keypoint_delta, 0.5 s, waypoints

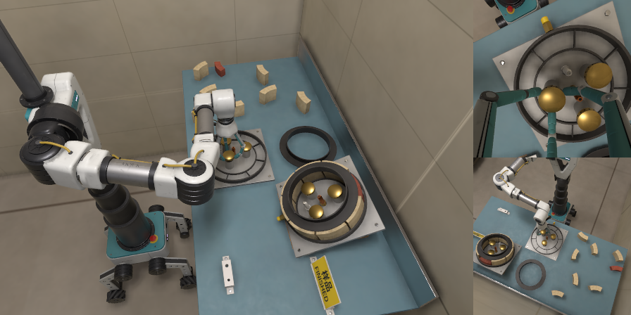R -70 998 811, -1 100 0, 71 0 70, 43, tips 0 -27 199, 23 14 199, -25 14 199. Base. Camera 1086, -3 78 62, 100 4 0

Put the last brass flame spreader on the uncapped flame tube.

R497516498513501513492500492t500510498i483492494m516493495
